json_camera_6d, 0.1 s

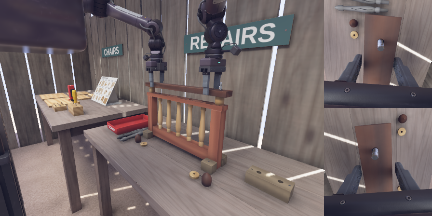R 193 -67 630, 0 97 25, -76 16 -63, 60. L -28 -129 880, 0 97 24, 76 -16 63, 57. Base. Camera 406, 0 -97 -25
{"right": {"position": [0.193, -0.067, 0.630], "rotation": [0.654, 0.186, -0.733, -0.756, 0.160, -0.635], "gripper": 0.060}, "left": {"position": [-0.028, -0.129, 0.880], "rotation": [-0.653, -0.183, 0.735, 0.757, -0.161, 0.633], "gripper": 0.057}, "base": [0.000, 0.000, 0.000]}

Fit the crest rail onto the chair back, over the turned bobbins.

{"right": {"position": [0.193, -0.067, 0.630], "rotation": [0.654, 0.187, -0.733, -0.756, 0.159, -0.635], "gripper": 0.067}, "left": {"position": [-0.029, -0.129, 0.880], "rotation": [-0.656, -0.185, 0.732, 0.755, -0.160, 0.636], "gripper": 0.067}, "base": [0.000, 0.000, 0.000]}
